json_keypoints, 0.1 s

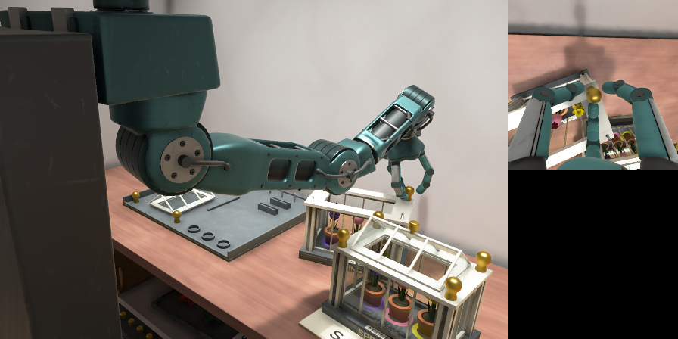R 722 -141 183, 19 -21 -96, -56 -83 7, 34, tips 0 -25 153, 22 13 153, -22 12 152. Base. Camera -274 -434 573, 74 58 -34, 62 -78 2
{"arm": {"points": [698.7, -115.2, 297.5, 736.5, -118.8, 180.6, 706.7, -163.1, 184.6], "thumb": [0.0, -24.9, 152.5], "index": [22.0, 12.7, 152.5], "middle": [-21.6, 12.5, 152.1]}, "base": [0.0, 0.0, 0.000]}

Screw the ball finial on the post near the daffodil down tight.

{"arm": {"points": [691.8, -126.0, 298.1, 728.1, -115.4, 181.1, 715.4, -167.4, 184.8], "thumb": [0.0, -25.5, 151.9], "index": [22.2, 12.8, 152.7], "middle": [-21.7, 12.6, 152.1]}}
